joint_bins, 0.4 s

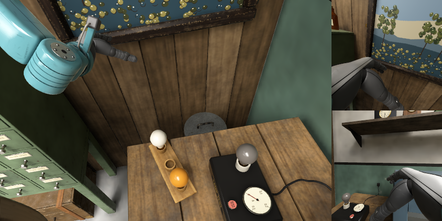R joints 16 17 -15 140 20 -69 53, 454 -91 338, 41 68 -60, 89 -18 41, 96, tips 15 -12 123, 21 106 124, 4 106 125. L joints -11 133 11 136 -109 100 21, 372 476 423, 65 46 -60, 56 -83 -3, 96, tips 15 12 123, 21 -106 124, 4 -106 125. Torso joints 429. Camera 466 -2 724, -1 64 -77, 98 -13 -12

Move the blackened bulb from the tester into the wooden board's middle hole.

128 128 128 128 128 128 128 255 128 128 128 128 128 128 128 128 128 130 123 126 127 130 124 131 255 128 128 128 128 128 128 128 128 128 128
